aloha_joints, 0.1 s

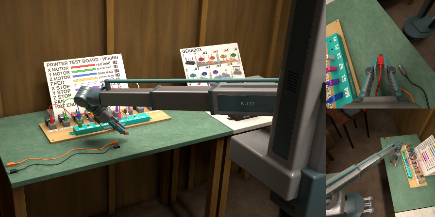R joints -35 79 219 219 -28 -113 -30, 725 359 863, -20 -67 -72, -90 41 -14, 15. Torso joints 708. Base. Camera -798 1046 1691, 79 -47 -40, -49 -87 4
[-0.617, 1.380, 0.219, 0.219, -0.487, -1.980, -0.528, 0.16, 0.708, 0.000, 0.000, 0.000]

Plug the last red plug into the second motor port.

[-0.600, 1.414, 0.216, 0.216, -0.292, -1.979, -0.195, 0.08, 0.708, 0.000, 0.000, 0.000]
